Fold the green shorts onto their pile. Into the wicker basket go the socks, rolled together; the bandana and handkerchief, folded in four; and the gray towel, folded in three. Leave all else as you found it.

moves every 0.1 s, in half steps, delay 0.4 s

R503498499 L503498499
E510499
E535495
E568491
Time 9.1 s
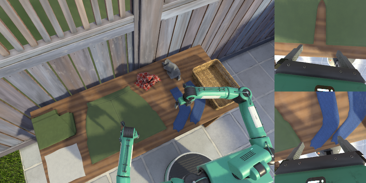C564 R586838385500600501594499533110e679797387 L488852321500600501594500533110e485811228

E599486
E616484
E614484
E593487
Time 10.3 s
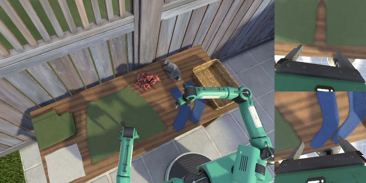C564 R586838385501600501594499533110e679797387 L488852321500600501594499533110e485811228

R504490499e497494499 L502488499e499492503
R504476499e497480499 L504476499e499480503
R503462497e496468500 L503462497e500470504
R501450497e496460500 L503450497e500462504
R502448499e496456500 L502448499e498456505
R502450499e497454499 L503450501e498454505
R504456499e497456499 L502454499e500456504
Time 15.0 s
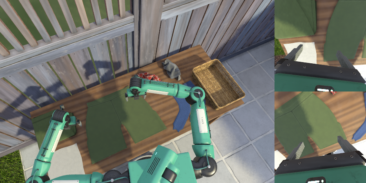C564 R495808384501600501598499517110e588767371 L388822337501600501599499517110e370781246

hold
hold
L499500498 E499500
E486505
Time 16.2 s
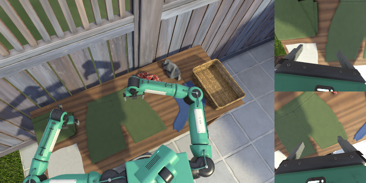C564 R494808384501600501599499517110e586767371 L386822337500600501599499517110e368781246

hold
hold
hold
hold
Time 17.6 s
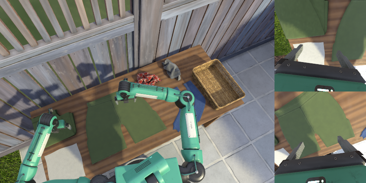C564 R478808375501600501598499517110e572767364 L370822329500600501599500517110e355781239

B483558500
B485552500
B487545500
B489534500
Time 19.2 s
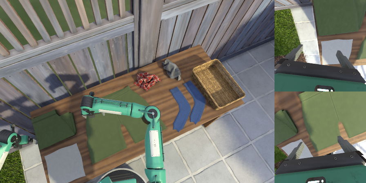C564 R429808351501600501599499517110e521767338 L321822305501600501599499517110e303781214

R499522476500496500500 L533516533503496502500
R497532467500496500495 L545522548506496502495
R498538463500494500500 L553526558506496502500
R497538460500494500496 L555528559508494503496
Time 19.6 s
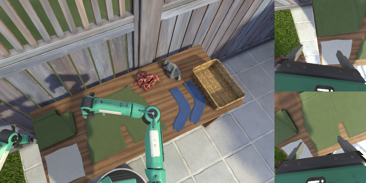C564 R429809350501600501598499518104e521767338 L323823307500600501599500517103e303781216

R496540457499494502500 L558530561508494503500
R496540457499494502495 L557530560508494503495
R495540459500494500500 L557530560508494503500
R495540459500494500495 L555528562508494503495
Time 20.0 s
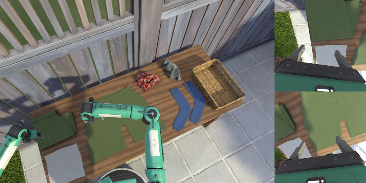C564 R428817343501600501598499521095e521771339 L333829318499600505598500521094e304783228

R495538459500494500500e490518501 L555528562508494503500e519510574
R497538460499494502495e488518500 L558528561508494503495
R496540457499494502500 L558528561508494503500
R496540457500494500495 L557530560506494502495
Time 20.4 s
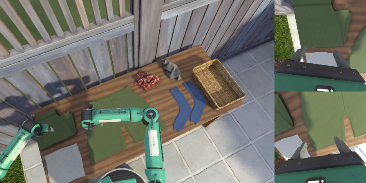C564 R427826335501600501597499526085e520777339 L345836331496599510597501525084e306787242

R497540460500494500500 L555530559506494502500
R495540459500494500495 L555528562508494503495
R496540457499494502500 L557528563508494503500
R495538459500494500495 L557528560508494503495
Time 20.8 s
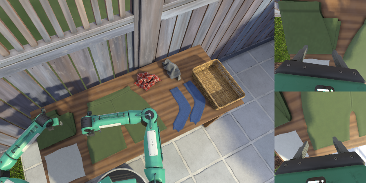C564 R425835326500600501595499530075e518781339 L356843345494599514596501530074e311789257

R497540460500494500500 L557528560508494503500
R495540459500494500495 L557528560508494503495e549518565
R496540457499494502500 L557530560508494503500e552512564
R495538459499494502495 L557530560508494503495e554514561
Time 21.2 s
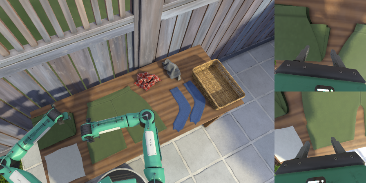C564 R424844318500600500594499534065e515786339 L368849358492598519594501534064e319794271

R495540459500494500500 L557528563508494503500
R495540459500494500495 L557528560508494503495
R495540459e484522495 L557528560508494503500
R497540460500494500496e483522494 L555528559508494503496
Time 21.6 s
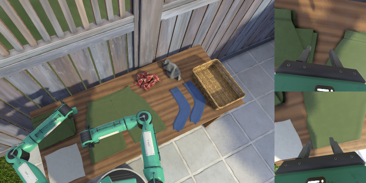C564 R423852310500600500592500538055e512791338 L379856372489597523592501538054e330797284

R496536462500494500500e483522494 L553526558508496503500
R497534465499494502500e485522493 L549524553508496503500
R498524473e490520494 L536516537506496502500
R500516481e493512496 L525510523
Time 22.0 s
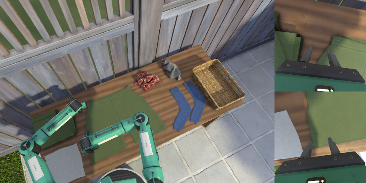C564 R421861302500600500591500542046e507796336 L391863385486595527590501543045e343801296

R499506490e497506498 L511504509
R500500496 L506500502502500501500
hold
hold
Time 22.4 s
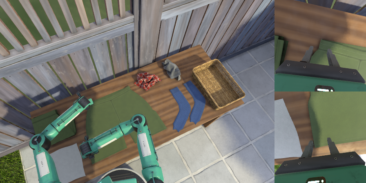C564 R420867296500600500590500545046e504800335 L399867394485594530589500545045e353803302

L501496498
hold
L501494498
R504498498 L500494496
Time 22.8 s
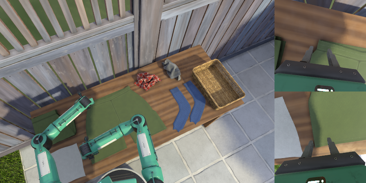C564 R420868296500600500590500544046e504800335 L399867394484594531589500545045e354804302

hold
hold
hold
R502502497 L504502500
R503508495 L506508506
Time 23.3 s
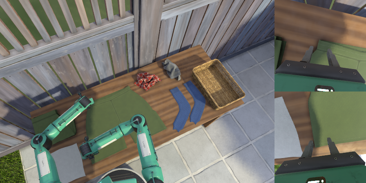C564 R420868296500600500590501544046e504800335 L399867394484594531589500545045e354803302

R503520492501498498500 L507518512
R503526492 L507526514
R503530492 L509530515
R504528491 L511528516
R504522491 L509520513500500500500
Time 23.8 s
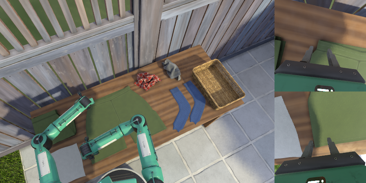C564 R421868295500600500590500544046e504801335 L400868395484594530589500545045e354804302

R503514495 L507512507
R502506497 L501504503
hold
hold
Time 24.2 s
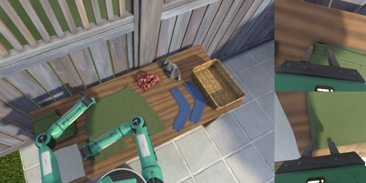C564 R421875294501600500589499545046e503805334 L401875399484594530589500545045e361808305

hold
hold
R503502499 L501500498
R503504499 L500504500
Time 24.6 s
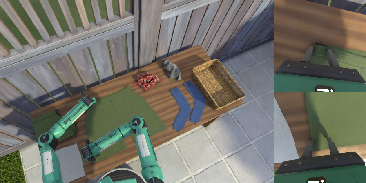C564 R421877293500600500589500545046e503806333 L401876400485594530589500545045e361808305

R501504498 L502504501
R501504498 L502504501
R501504498 L500504500500500500497
R501504498 L500504500500500500508
R501504498 L503504499
R503506499 L503504499
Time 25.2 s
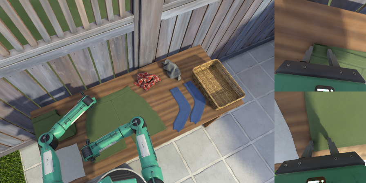C564 R421878293500600500589500545046e503806333 L401877400485594530589500545045e362809305

R503506499 L500504500
R503504499500500500497
R501504498
R501504498
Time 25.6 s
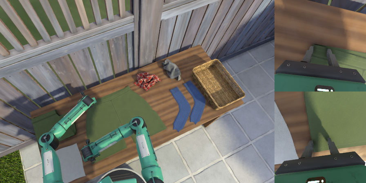C564 R421879293500600500589500545046e503807333 L401878400485594530589500545043e362809305

hold
hold
hold
hold
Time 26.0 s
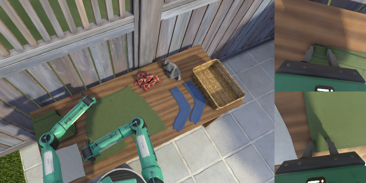C564 R421880293501600501589499545043e503807333 L401878401485594530589500545043e362809305

R503504499499500502494 L503504499500500500493
R504504500 L504506500
R506504502499500502490 L506506502500500500490
R508504503 L506504502
R509504501500500500492 L504504500499500502490
R509504501 L506506502
R509504501500500500492 L506506502499500502494
